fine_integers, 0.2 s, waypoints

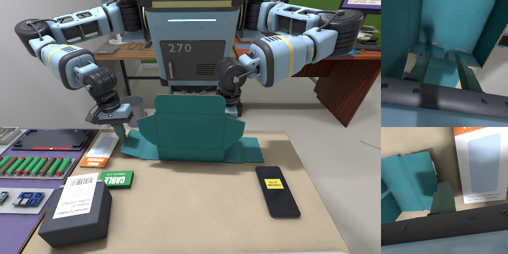R 431 -240 836, 5 11 -99, -3 -99 -11, 0. L 446 111 872, 1 0 -100, -100 1 -1, 51. Base. Camera 949 25 1293, -79 -4 -62, -4 100 -1
43079,-23970,83551,-30294,480,-804,0,44645,11075,87214,-21998,22326,-56,5127,0,0,0

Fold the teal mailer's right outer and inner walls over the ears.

43014,-23083,85702,-28426,607,-1468,0,44301,11251,86227,-22056,22289,32,5246,-12,-4,0
